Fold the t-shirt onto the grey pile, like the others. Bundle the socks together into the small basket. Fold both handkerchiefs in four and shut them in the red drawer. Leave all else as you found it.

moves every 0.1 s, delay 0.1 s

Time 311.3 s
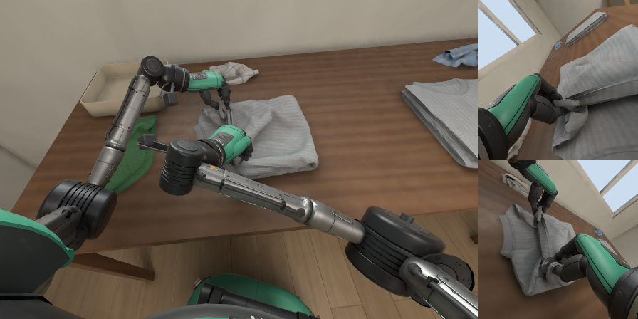C555 R490598323511597523543474587001t514534624i520551626m502550626r488547621l472548609e553580266 L485598371534593513413537467001t514468624i520451625m502452626r488453622l472451610e423584283 E515545

Le471479505
Le474478505
Le477476505
Le480476505
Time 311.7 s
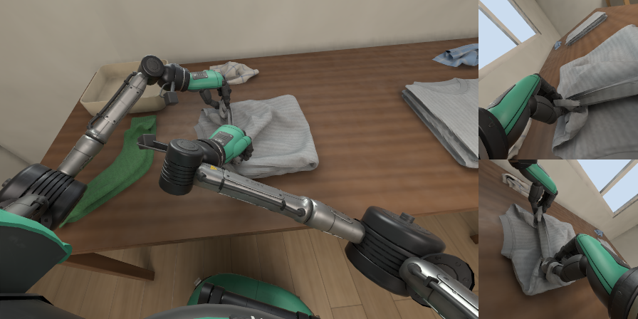C555 R490598323512597523543474587001t514534624i520551626m502550626r488547621l472548609e553580266 L485598371534593513413536467001t514468624i520451625m502452626r488453622l472451610e411576285 E515545

Le482476505
Le485476505
L499499501e489481504
Le495491501
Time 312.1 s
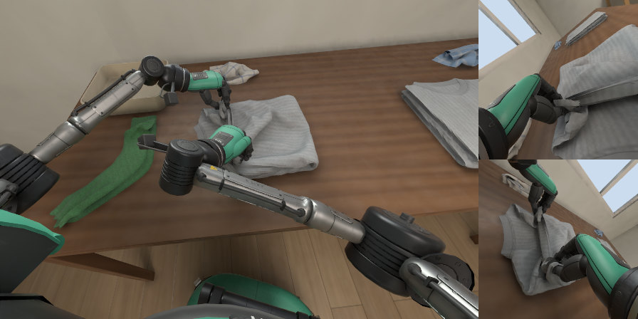C555 R490598323512597524542474587001t514534624i520551626m502550626r488547621l472548609e553580266 L485598371534593513413537467001t514468624i520451625m502452626r488453622l472451610e404565288 E515545

hold
hold
hold
R499501500 L499501499
R497503500e500496504 L497502499
